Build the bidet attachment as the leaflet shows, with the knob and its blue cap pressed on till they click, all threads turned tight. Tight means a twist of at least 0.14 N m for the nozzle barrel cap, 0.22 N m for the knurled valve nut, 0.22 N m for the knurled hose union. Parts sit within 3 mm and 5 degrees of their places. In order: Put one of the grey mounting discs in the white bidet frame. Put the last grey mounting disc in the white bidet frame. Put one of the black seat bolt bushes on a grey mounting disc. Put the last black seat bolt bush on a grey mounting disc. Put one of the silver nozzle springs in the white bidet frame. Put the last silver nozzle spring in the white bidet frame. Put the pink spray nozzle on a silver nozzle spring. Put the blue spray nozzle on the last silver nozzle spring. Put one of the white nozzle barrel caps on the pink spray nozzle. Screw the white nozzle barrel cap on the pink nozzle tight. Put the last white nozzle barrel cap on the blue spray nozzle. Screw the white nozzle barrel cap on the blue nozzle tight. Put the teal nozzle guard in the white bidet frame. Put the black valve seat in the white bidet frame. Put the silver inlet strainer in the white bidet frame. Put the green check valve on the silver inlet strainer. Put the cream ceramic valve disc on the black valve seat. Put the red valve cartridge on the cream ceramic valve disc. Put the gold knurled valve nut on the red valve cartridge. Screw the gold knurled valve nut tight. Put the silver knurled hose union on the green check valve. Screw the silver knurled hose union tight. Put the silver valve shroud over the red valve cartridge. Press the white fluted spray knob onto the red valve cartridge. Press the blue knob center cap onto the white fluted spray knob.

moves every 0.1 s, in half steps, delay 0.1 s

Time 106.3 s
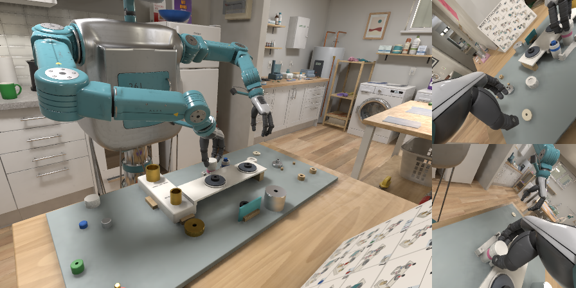C523 R501586419501600502557498582030t515523624i524568625m507569625e423528373 L549579477501600498449502586052t515487624i524420625m506420626e527511568

hold
R500502500
hold
hold
R500504500
hold
R500500500t502509498i499496499m499495499
Rt502510498
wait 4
R500500500501514499500t501508499i500497500m500496499
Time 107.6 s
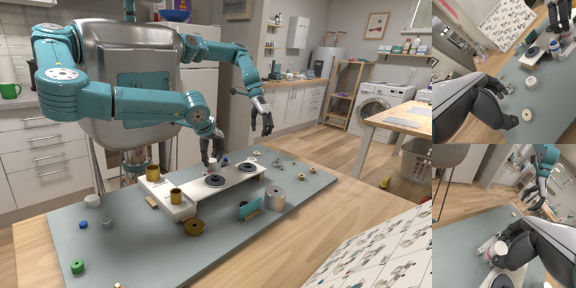C523 R501586419501600502557498582030t515523624i524568625m506569625e423528373 L549579477501600498449502586052t515487624i524420625m506420626e527511568

R500500500500530500500
R500500500500550500500
R500502500500566500500e479498487
R499502501500574500500
